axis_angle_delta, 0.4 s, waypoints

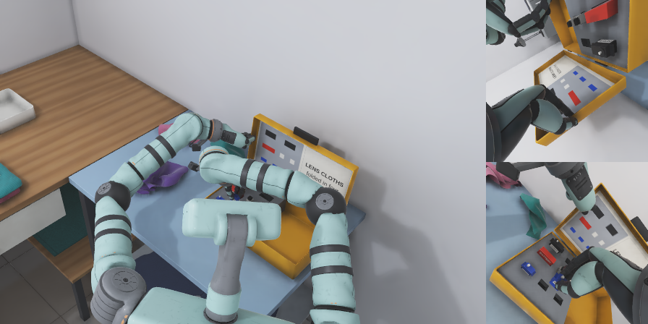R 578 91 921, 0 -1 -100, 90 -43 0, 7, tips 13 28 104, 16 48 105, 4 48 105. L 767 95 982, 85 -41 -34, 44 90 0, 0, tips 13 -32 104, 14 -42 105, 6 -37 54. Base. Camera -405 -142 1910, 74 16 -65, 26 -96 6

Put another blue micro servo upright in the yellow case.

right position: 0.2 0.5 -2.9; rotation: 0.70 -0.68 0.21 0.6; gripper: 0.0; thumb: 0.2 1.9 -0.8; index: 0.0 -1.3 -0.6; middle: 0.0 -0.7 -0.3
left position: 0.0 0.1 0.0; rotation: 0.82 -0.46 0.35 0.1; thumb: 0.2 -1.8 -0.8; index: 0.4 1.9 -1.0; middle: 0.0 0.0 0.0
base: 0.0 0.0 0.0
